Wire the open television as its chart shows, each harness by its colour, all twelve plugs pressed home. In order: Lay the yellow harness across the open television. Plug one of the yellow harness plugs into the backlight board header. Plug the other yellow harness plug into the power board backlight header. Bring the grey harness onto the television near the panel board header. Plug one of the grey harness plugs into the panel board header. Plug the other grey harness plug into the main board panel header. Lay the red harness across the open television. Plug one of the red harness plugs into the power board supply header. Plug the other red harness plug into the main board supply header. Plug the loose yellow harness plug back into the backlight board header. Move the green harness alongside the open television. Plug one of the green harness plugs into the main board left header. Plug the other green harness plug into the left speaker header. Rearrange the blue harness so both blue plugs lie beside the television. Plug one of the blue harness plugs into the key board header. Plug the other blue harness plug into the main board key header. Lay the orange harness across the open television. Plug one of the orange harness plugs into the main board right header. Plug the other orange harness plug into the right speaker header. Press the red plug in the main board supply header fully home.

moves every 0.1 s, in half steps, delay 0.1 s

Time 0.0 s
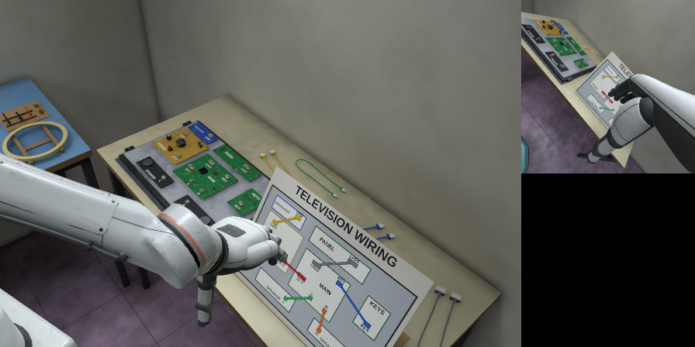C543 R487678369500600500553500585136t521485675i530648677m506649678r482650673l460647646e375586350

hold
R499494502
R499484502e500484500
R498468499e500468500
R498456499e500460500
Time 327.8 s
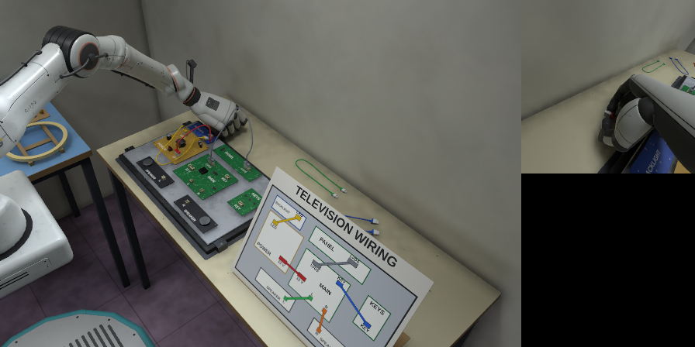C543 R474743578515589543595500469007t524546655i525587657m508562605r486557593l470556585e395623483

R496500493517482496500
hold
R499498496504496499500
hold
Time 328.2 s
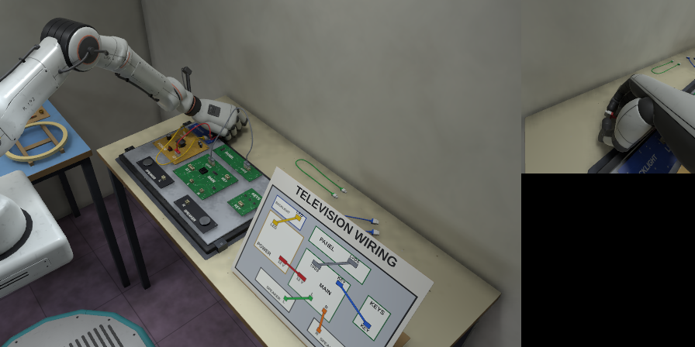C543 R473743578512584553598500479007t524546655i525587657m508562605r486557593l470556585e397620481

hold
hold
R500496497490504503500l501500500
R500496497480508507500
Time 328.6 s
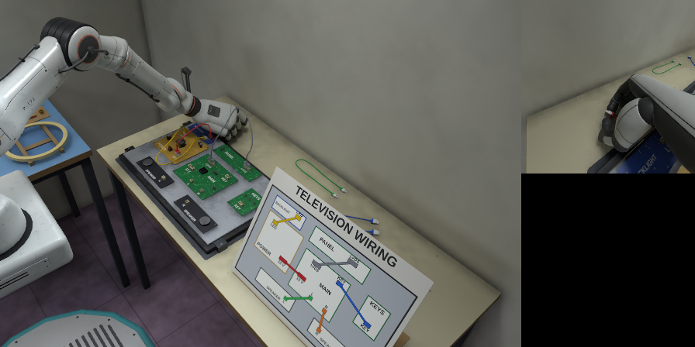C543 R473744577512585552598500479007t524546655i525587657m508562605r486557593l470556585e397620481

R497494500474510506500
R497496500472512507500
R497496500474510509500
R499498498478508508500
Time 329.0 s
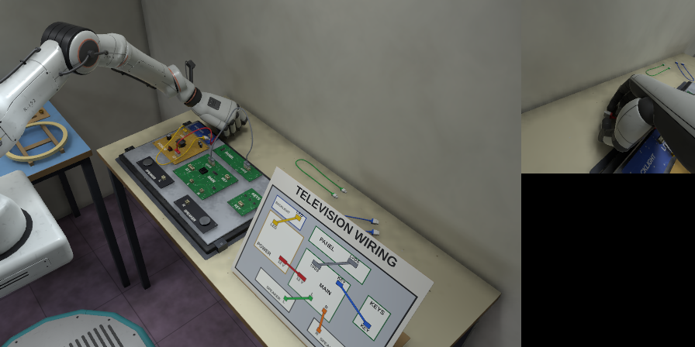C543 R473743577511592537596500472007t524546655i525587657m508562605r486557593l470556585e395624483

R499498498487504503500
hold
hold
hold
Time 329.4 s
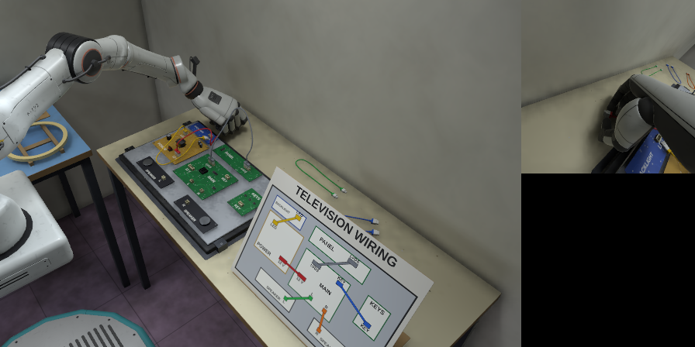C543 R473744576509596526595500468007t524546655i525587657m508562605r486557593l470556585e395630485

R498496494497500503500t500504500i501495500
R496494493494500502500t500505500i501494500
R498494494
R499496496t500503500i500494499
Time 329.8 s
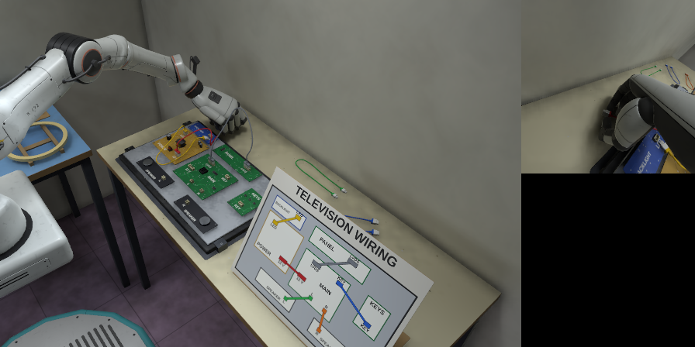C543 R472743575508597524595500468001t524550655i526583657m508562605r486557593l470556585e395630485

Rt500503500i500494499
Ri501494500
Rt500499499i500499499
Rt500501499i500498498m500500498r500500498l500500498
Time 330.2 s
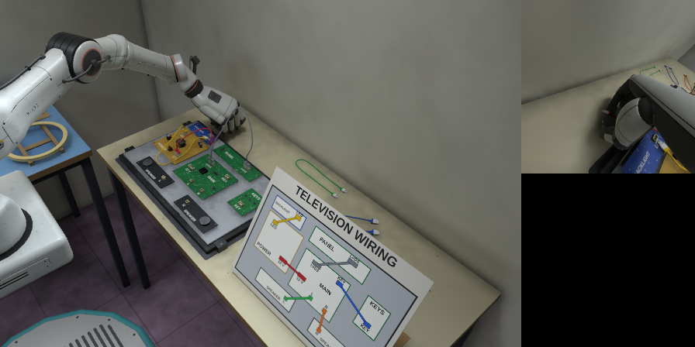C543 R473743575508597524595500468000t524552655i526578658m508561605r486557593l470556585e395630485

Rt500503498i500497497m501500495r500500496l500500496
Rt501504499r500500496
R500496497t501505498i501496498m500500495r500500496l501501496
R500490497t501507497i501494497m500500495r500500496l501501496
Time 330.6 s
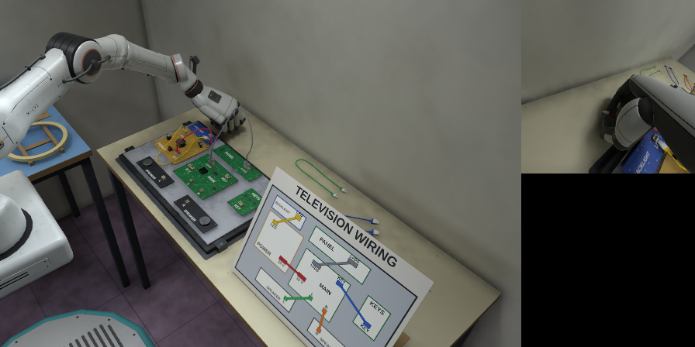C543 R473743575508597524595500468000t524552654i526578656m509562600r486557589l470556581e395630485

R498478494497498500500t501508497i501492497r500500496
R496456485492492499500m500500496r500501496l500501497
R492436475485486497500m500500496r499501496l500501497
R487424456476478496500t501508497m500500496r499501496l500501497
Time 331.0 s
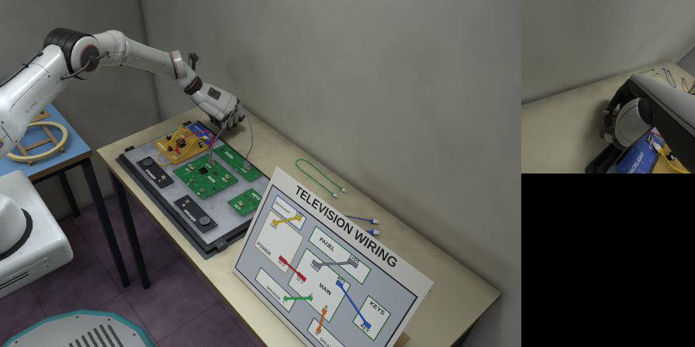C543 R472737573508598520596498472000t524553654i526577657m509562595r487557584l470557576e394622484

R478420440466470497500i502492496m500501496r499501497l500501497
R470426426459466501500
R462440417454464502500m500502498r500502498l500501498
R458454412453464506500
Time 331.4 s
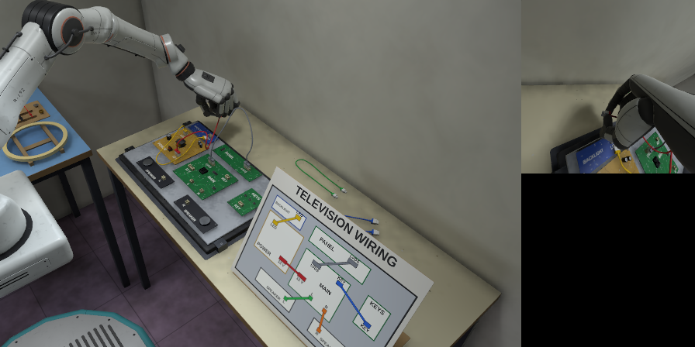C543 R467721559508600496600491496000t524553654i527577657m509563590r486558581l469559573e389603477

R457466408451464507500
R463484409452466501500m500500499r499502499
R468498409451466494500
R475510414450468487500
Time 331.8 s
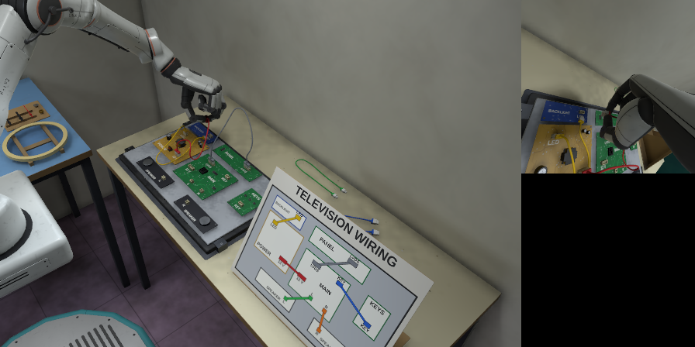C543 R458715538514593465597496525000t524553654i527577657m509564589r486560579l469559572e384592471

R481518414449468480500
R480520417450468477500
R480518420451470479500
R482518429455474480500
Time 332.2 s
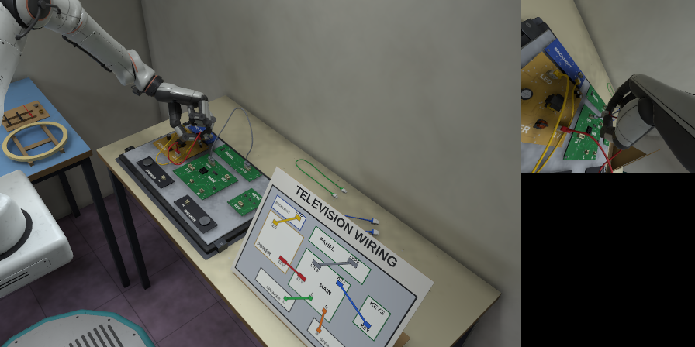C543 R456717521535574443588495547000t524553654i527577657m509564589r485561579l469559572e381592472

R487522443463478484500
R492528465478488490500t501509496i501491495
R495532481488494495500
R499528493
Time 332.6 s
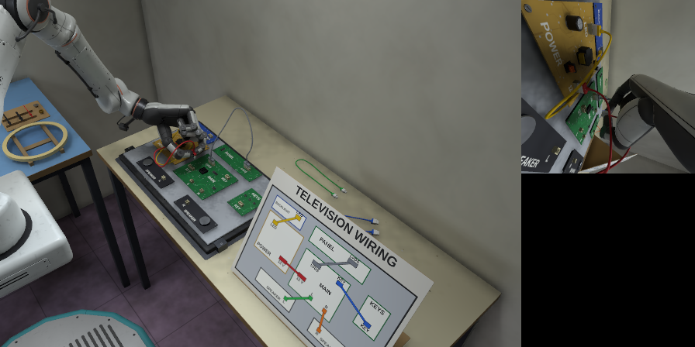C543 R453722509553552433579499561000t524553654i527577657m509564589r485561579l469559572e378596476

R499520496
R500508497
hold
R499498498
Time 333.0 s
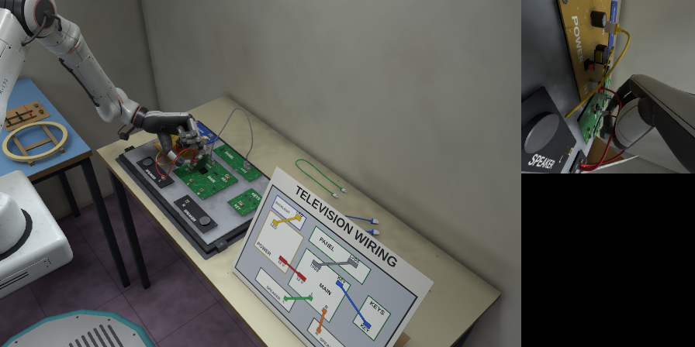C543 R453726508554550432578500562000t524553654i526577657m509564589r485561579l469559572e379600479

hold
hold
hold
R497502500502500496500
R494506502502498493500
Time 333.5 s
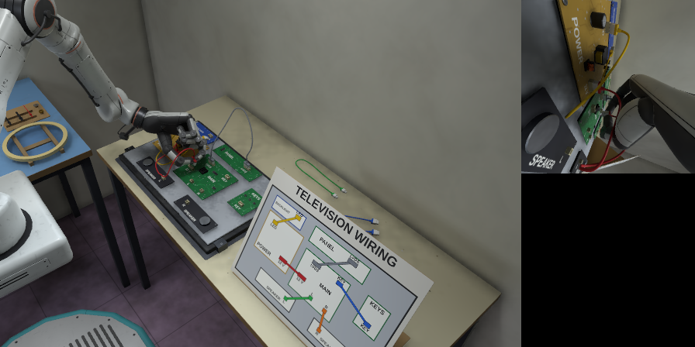C543 R453726508554550432578500562000t524553654i526577657m509564589r485561579l469559572e379600479

R493508504502496493500
R493508504502496493500
R491508502501498492500
R493506504501498492500
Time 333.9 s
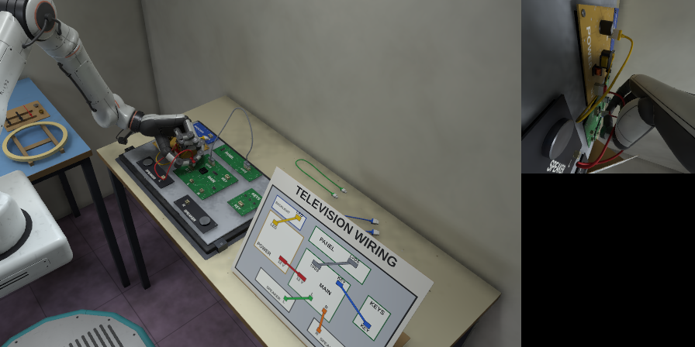C543 R452729509559547434577494564000t524553654i526577657m509564589r485561579l469559572e377604482

hold
R499500498
hold
hold
R500500497500500497500t502511495i502489494
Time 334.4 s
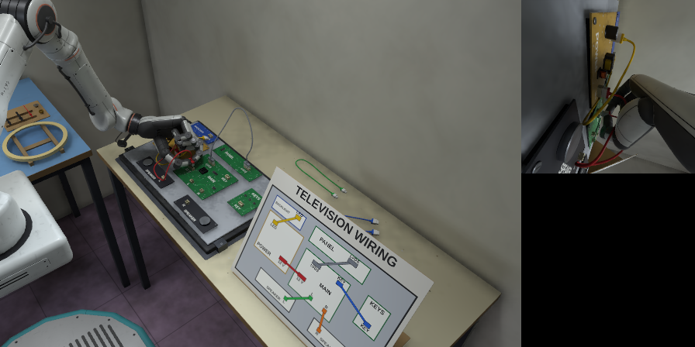C543 R451729510560546435576492564000t524553654i526577657m509564589r485561579l469559572e377605483

R501504494i502488494
R501504494500500497500
R500504497t502512495
R499504498
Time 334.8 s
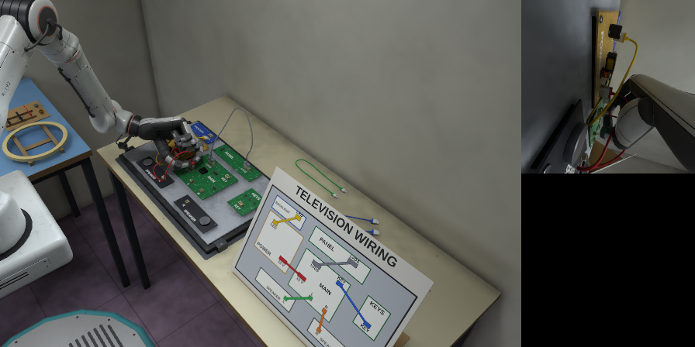C543 R451730510561545435576491564000t524553654i526577657m509564589r485561579l469559572e377607484

R500504497
R499504496
R499506496
hold
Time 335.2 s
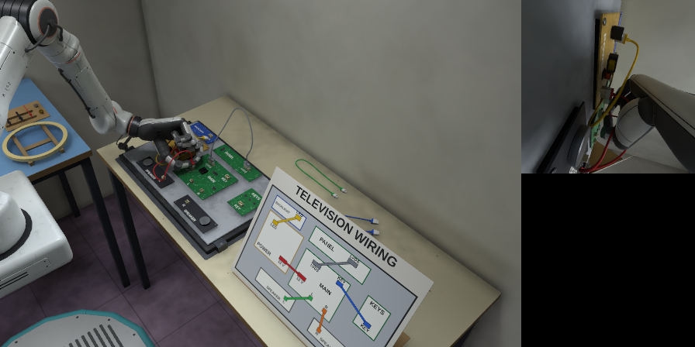C543 R451731510561545435576490564000t523554654i526577657m509564589r485561579l469559572e377607484

hold
R501502494506502498500
R499500496513504497500
hold
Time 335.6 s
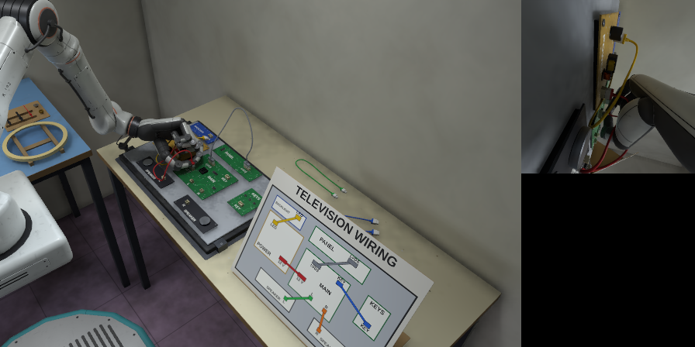C543 R451731510561547436577486563000t523554654i526577657m509564589r485561579l469559572e376607484

R499502496
hold
R499504496
hold
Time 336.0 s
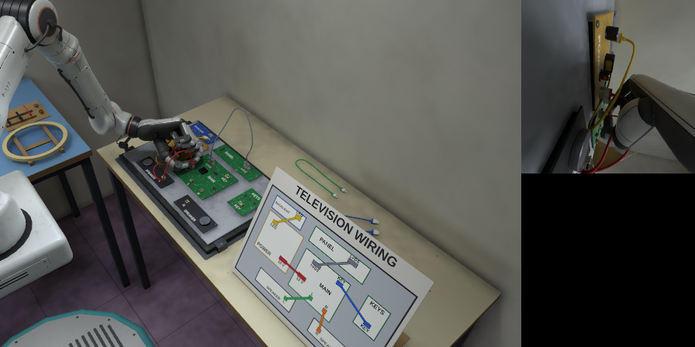C543 R451731510561548437577486563000t523554654i526577657m509564589r485561579l469559572e376607484

hold
hold
hold
hold
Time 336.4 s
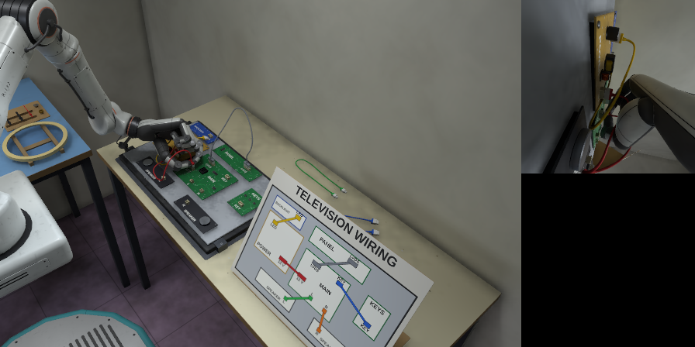C543 R451731510561548437577486563000t523554654i526577657m509564589r485561579l469559572e376607484

hold
hold
hold
hold
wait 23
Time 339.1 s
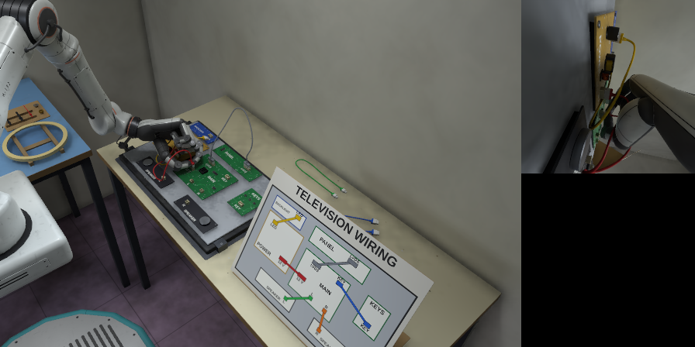C543 R451731510561548437577486563000t523554654i526577657m509564589r485561579l469559572e376607484

hold
R499504496506500501500
R499504496508500501500t503513494i503486492
R500504497510500502500
R499502496510502502500
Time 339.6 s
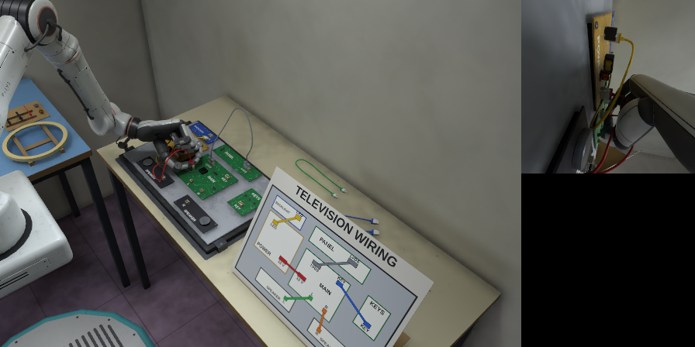C543 R451732510560552439577483562000t522554654i527577657m509564589r485561579l469559572e376606483

hold
R500500497503500500500
hold
hold
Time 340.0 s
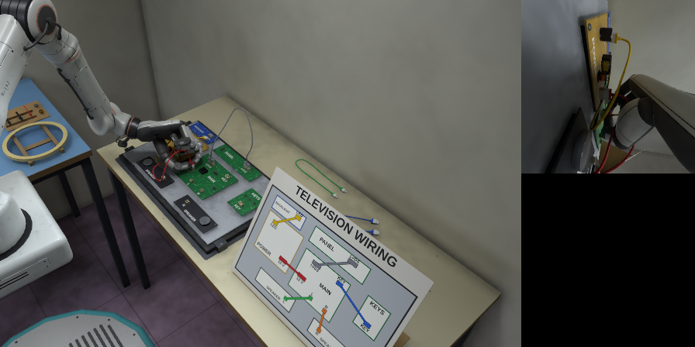C543 R450732510560553440577482561000t522554654i527577657m509564589r485561579l469559572e377605483

hold
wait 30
R500502497t504516492i502484490
R500504497502500499500t505521489i503480487m500500501
R499506496503500497500i502479486
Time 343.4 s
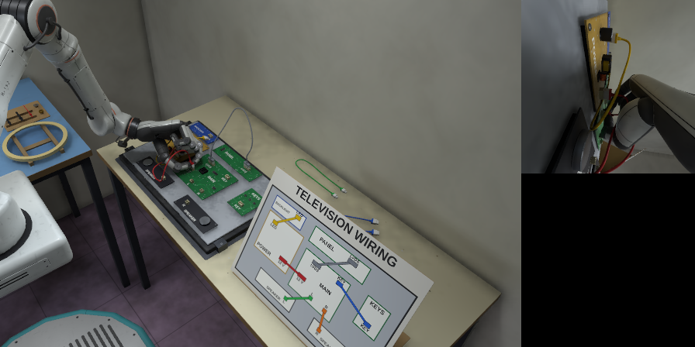C543 R450732510560554440577482561000t522554654i529576657m509564589r485561579l469559572e377606483

R499506496505500496500t506521489
R499506496502500496500
R501508494500500497500t506522489m500500499
R501508494502500499500i503479486
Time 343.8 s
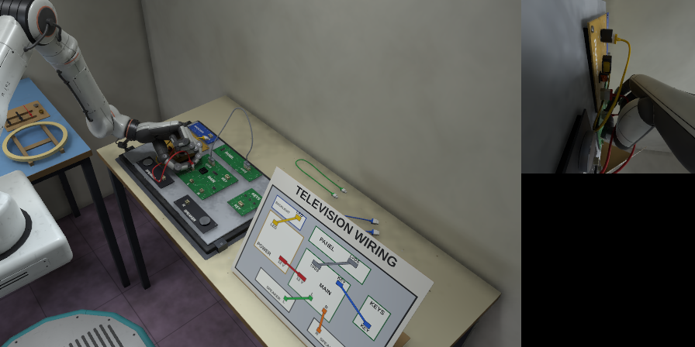C543 R450733510561553442576478561000t521554654i528577657m509564590r485561579l469559572e376607484

hold
hold
hold
hold
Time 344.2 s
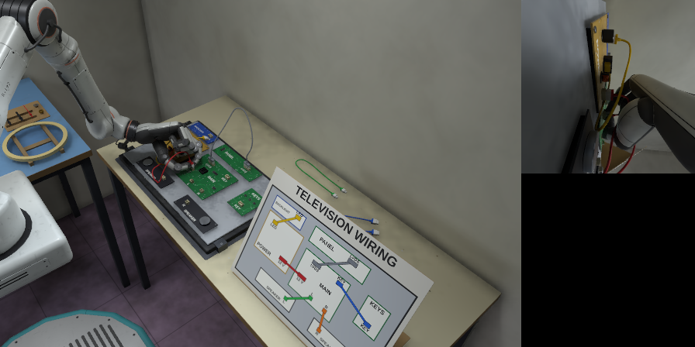C543 R450733510562553442576478561000t519554654i527577657m509564589r485561579l469559572e376607484

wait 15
R501498494
R501494494t508518491i504481488
R502490496t507516493i503484490
R500486497t507514494i503485492
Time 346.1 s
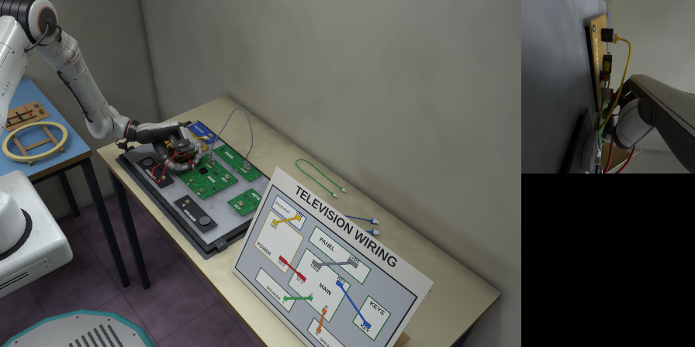C543 R450733510562554442576478561000t519554654i526577657m509564589r485561579l469559572e376606483

R499490498508500506500t507513494i503487492
R499494498517500512500t506512495i502488493
R499496496521500516500t505511495
R497498497521500516500
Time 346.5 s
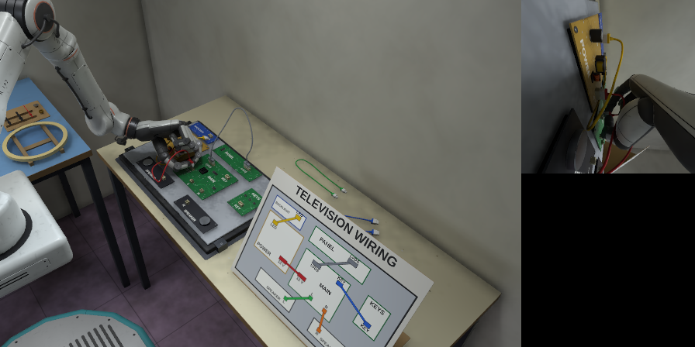C543 R450732510558561447578477559000t521554654i528576657m509564589r485561579l469559572e377600479

R499498498521500516500i501489494
R499498498520500515500t505510496
R499498496511498509500
Ri502489494
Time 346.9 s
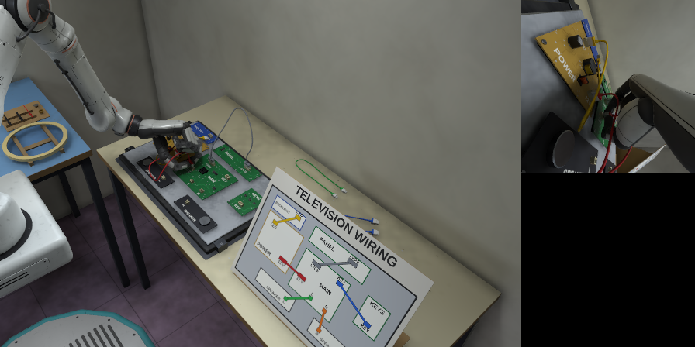C543 R450732511551575457580478556000t521554654i526577658m509564589r485561579l469559572e379594475

R499498498501500502500
hold
R500498497
hold
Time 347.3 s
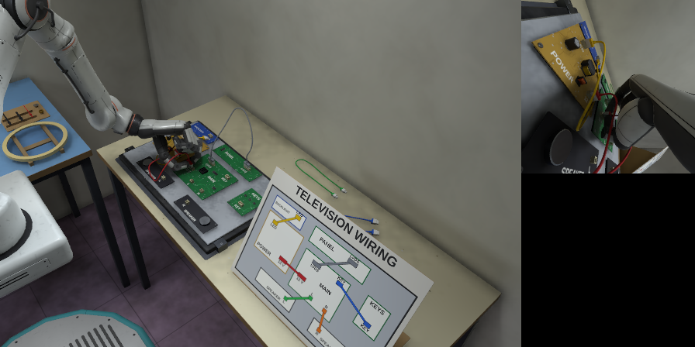C543 R449732511550575457580479556000t521554655i527577658m509564589r485561579l469559572e379594474

hold
hold
hold
R502498499
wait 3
R502498496497496505500t504512495i502488493
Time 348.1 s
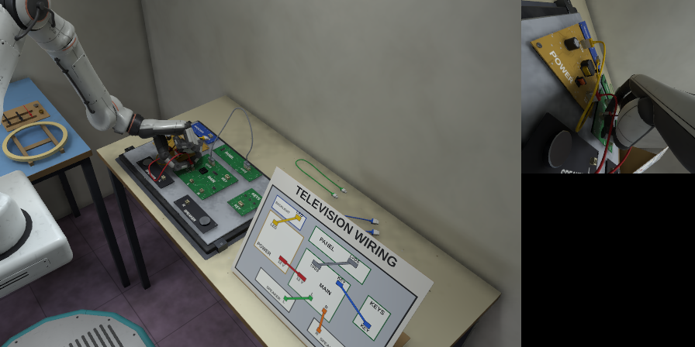C543 R450732511550575457580479556000t521554655i527577658m509564589r485561579l469559572e379594474

R502498496493494511500
R502500496495496507500
R500502497
R500504497
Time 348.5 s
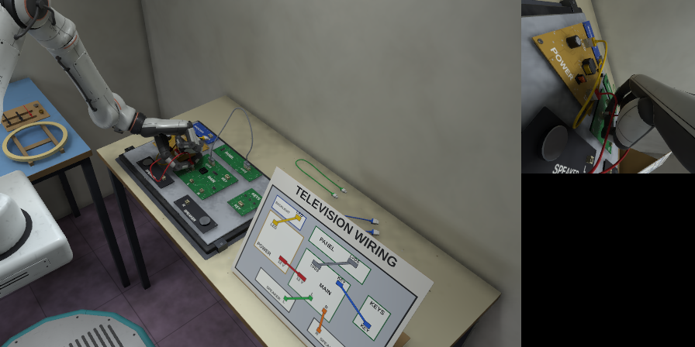C543 R450733511548576456579484559000t521554654i527577658m509564589r485561579l469559572e380592473

hold
R499502496
hold
hold
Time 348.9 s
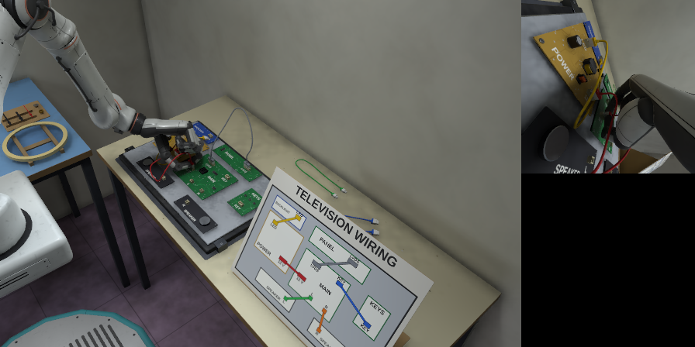C543 R450733511548576456579484559000t521554654i527577658m509564589r485561579l469559572e380593473

R497500497
R499498498
R499498498
hold
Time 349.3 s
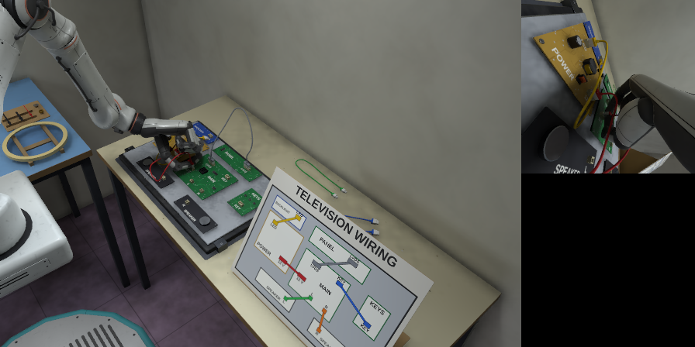C543 R450733511548576456579484559000t521554654i527577658m509564589r485561579l469559572e380593473

R497500500
R497502500
R497502497
R497504497
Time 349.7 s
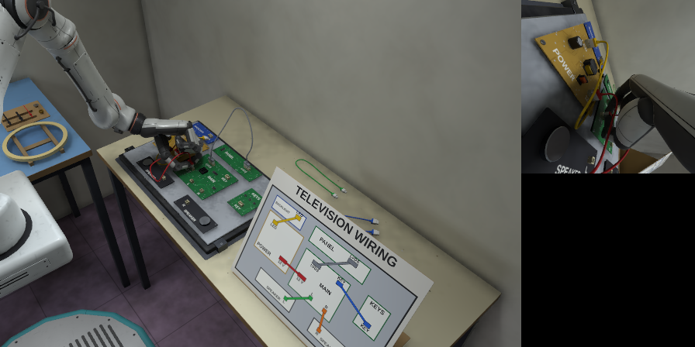C543 R450733511548576456579484559000t521554654i527577658m509564589r485561579l469559572e380593473

hold
hold
R499504496t505514493i502485491m500500501
R501504494502500499500t507522489i504478486r500500501l501500501
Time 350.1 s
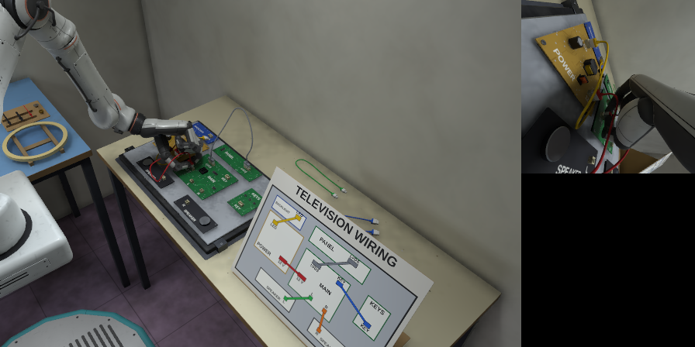C543 R450733511548576456579484559000t520554654i526577658m509564589r485561579l469559572e380593473

R501506494505500496500t508525486i506476483
R501510494505500493500r500501500
R501512494505500493500
R499514496505500493500l500500499
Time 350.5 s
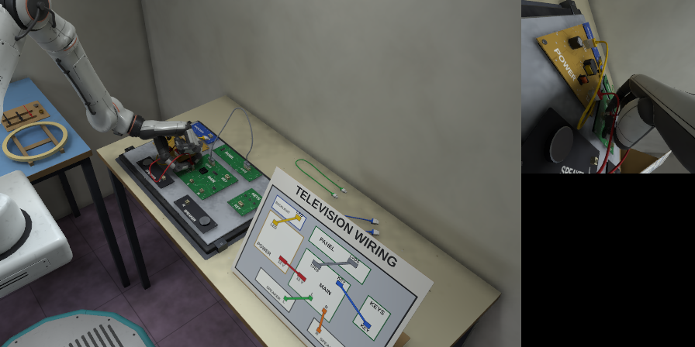C543 R450733511551576459578479559000t520554654i526577658m509564589r486561580l469559573e380594474

hold
hold
R502512496500500500500
hold
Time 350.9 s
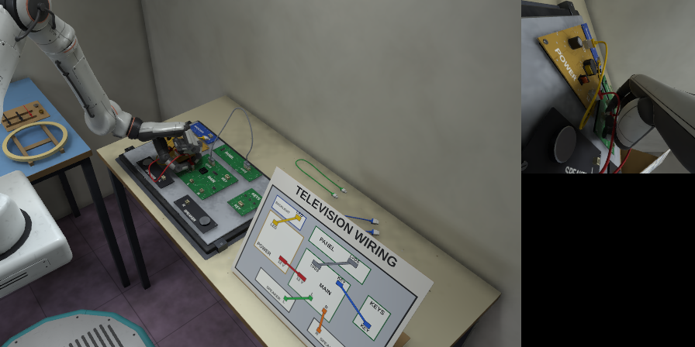C543 R450733511553575461577476559000t519554654i526577658m509564589r486561580l468559572e379594475

hold
R501514494499504498500t509527485i506474481
R501516494500508497500t509528484i506472480
R501518494502506496500m500500499
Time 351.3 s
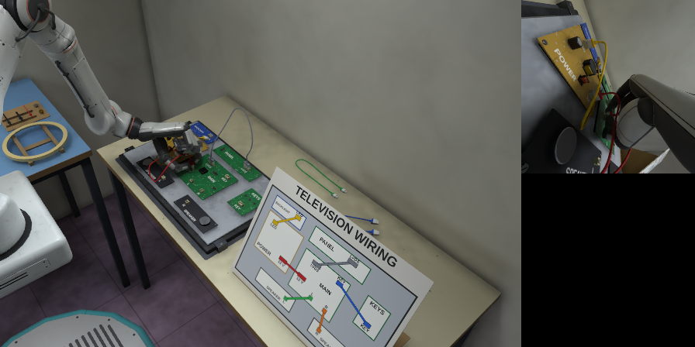C543 R450734511552575460579475557000t519555654i526577658m509564589r486561580l468559572e379595476

R499518493502504496500
R499520493
R499520493502502499500
hold
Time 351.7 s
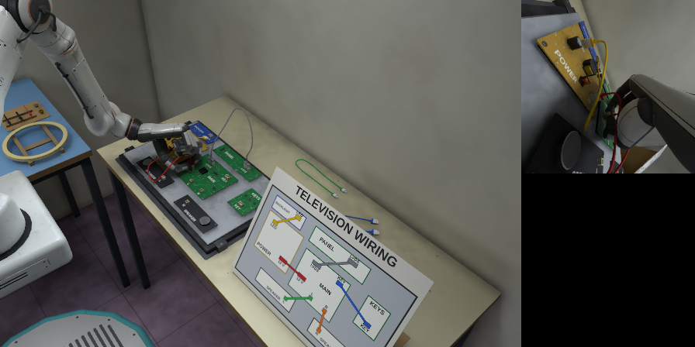C543 R450734511553575460579472554000t517556652i527577657m509564589r486561580l468559572e379597477

hold
R503514495494500505500t510525487i505474482
R503508495488500510500t510521490i505477486r500500499
R503504495487500513500t509518493i503481489
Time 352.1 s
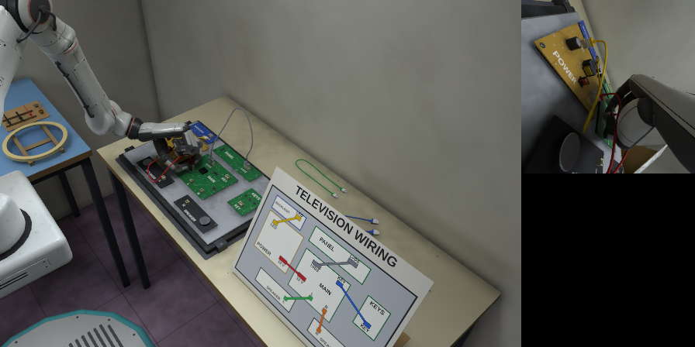C543 R450734511550575457581477555000t518555653i526576657m509564588r486561579l468559572e379596476

R502500496489498512500t508515493i503483490
R502500496494498508500t508514494i503485491
Rt507513495i501486492
Rt507512495i501487492
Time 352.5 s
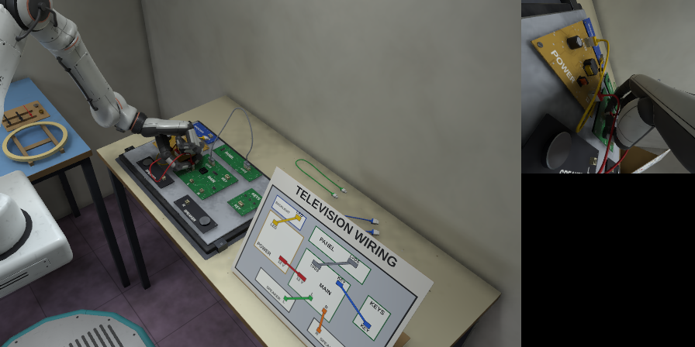C543 R450734511546576454581485556000t519555653i527576657m509564588r486561579l468559572e380594474

Rt507512495i503487493
Ri503488493
Rt506511495
Rt506511496
